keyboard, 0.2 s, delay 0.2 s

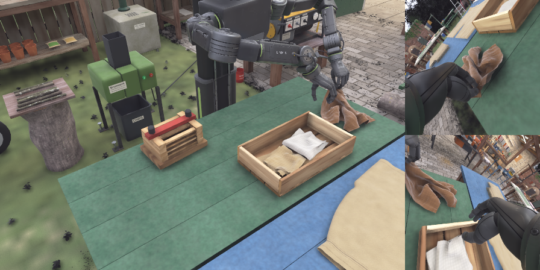R 412 671 1083, 0 100 0, 99 0 -15, 34, tips 12 17 104, 18 63 106, 3 63 105, -11 63 102, -24 65 92. L 566 776 1349, 0 100 0, -27 0 96, 0, tips 13 -37 102, 17 -48 105, 4 -48 104, -11 -45 102, -23 -46 92. Base. Camera 858, -4 60 80, 100 6 0

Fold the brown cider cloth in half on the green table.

-
